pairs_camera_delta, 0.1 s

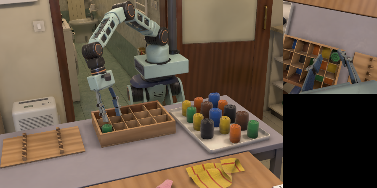R -128 86 1543, 27 95 19, -69 32 -65, 63. Base. Camera 801, -5 -92 -39

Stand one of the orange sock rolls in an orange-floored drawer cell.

position x=+54 y=-5 z=-7 rotation rx=+0.1 ry=+0.4 rz=+0.4 | base forward=+0 left=+0 turn_left=+0.0
